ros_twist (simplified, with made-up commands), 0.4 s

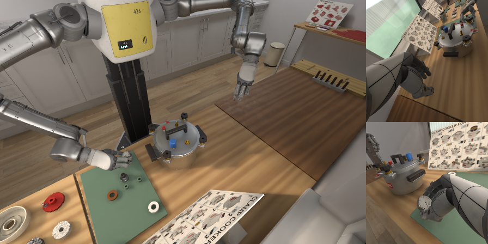R 462 -275 45, -14 72 -68, 96 26 8, 38, tips 14 24 134, 26 79 135, 7 78 135, -11 43 65. L 603 270 232, 0 0 -100, -57 82 0, 32, tips 15 -27 135, 26 -74 136, 7 -75 136, -11 -43 71. Base. Camera 956 -342 703, -55 44 -71, 61 79 2

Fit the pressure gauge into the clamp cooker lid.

right_twist: {linear: {x: 0.034, y: -0.011, z: 0.140}, angular: {x: -0.24, y: -0.03, z: 0.10}}
right_gripper: {position: 0.023}
right_thumb: {thumb_x: 0.000, thumb_y: 0.000, thumb_z: 0.000}
right_index: {index_x: 0.000, index_y: 0.000, index_z: 0.000}
right_middle: {middle_x: 0.000, middle_y: 0.002, middle_z: 0.002}
right_ring: {ring_x: 0.000, ring_y: 0.005, ring_z: -0.007}
left_twist: {linear: {x: 0.000, y: 0.000, z: 0.000}, angular: {x: 0.00, y: 0.00, z: 0.00}}
left_gripper: {position: 0.032}
left_thumb: {thumb_x: 0.000, thumb_y: 0.000, thumb_z: 0.000}
left_index: {index_x: 0.000, index_y: 0.000, index_z: 0.000}
left_middle: {middle_x: 0.000, middle_y: 0.000, middle_z: 0.000}
left_ring: {ring_x: 0.000, ring_y: 0.000, ring_z: 0.000}
cmd_vel: {linear: {x: 0.000, y: 0.000}, angular: {z: 0.000}}
